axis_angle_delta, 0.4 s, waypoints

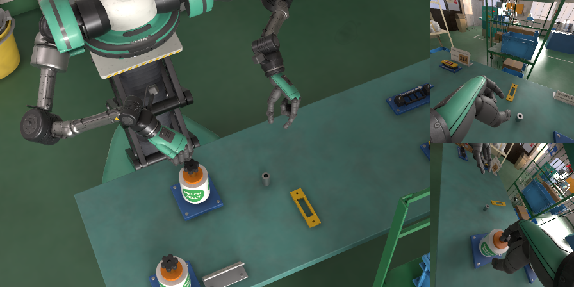R 503 -36 180, 0 0 -100, 67 74 0, 28, tips 15 14 124, 16 72 125, 7 44 74, -10 40 66, -22 39 59. L 526 268 195, 44 -51 -74, -76 -65 0, 17, tips 15 -24 124, 15 -70 125, 7 -43 74, -10 -40 66, -22 -39 59. Base. Camera 1584 -262 1813, -54 17 -82, 39 92 -7

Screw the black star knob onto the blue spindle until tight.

right position: 2.1 2.1 -0.2; rotation: -0.20 0.78 0.59 0.3; gripper: 3.4; thumb: 0.0 0.0 0.0; index: -0.1 1.1 0.0; middle: 0.0 0.0 0.0; ring: 0.0 0.1 -0.1; little: 0.0 -0.1 -0.1
left position: 0.1 0.0 -0.1; rotation: -0.76 0.65 -0.10 0.1; gripper: 1.7; thumb: 0.0 0.0 0.0; index: 0.0 0.0 0.0; middle: 0.0 0.0 0.0; ring: 0.0 0.0 0.0; little: 0.0 0.0 0.0
base: 0.0 0.0 0.0
